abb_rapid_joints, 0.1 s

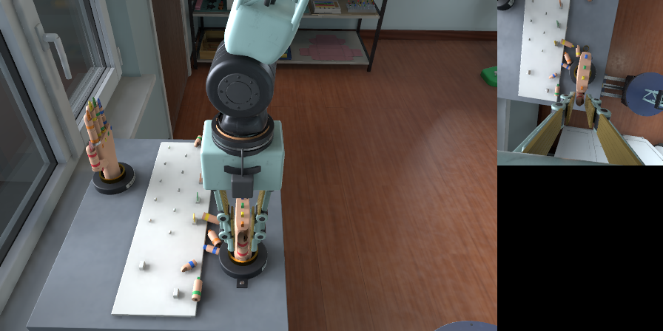R joints 4 52 110 0 18 84, 759 -50 949, 1 0 -100, -100 -2 -1, 28. Torso joints 329. Base. Camera 741 404 1544, 1 -74 -67, -100 -2 1
MoveAbsJ [4.0,52.1,109.9,0.5,17.7,84.3], vmax, fine, tool0;
g_MoveTo 28.2;
Set_torso [329.1];
Set_base [0.0,0.0,0.0];

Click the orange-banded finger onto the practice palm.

MoveAbsJ [4.0,51.8,110.0,0.4,17.9,84.3], vmax, fine, tool0;
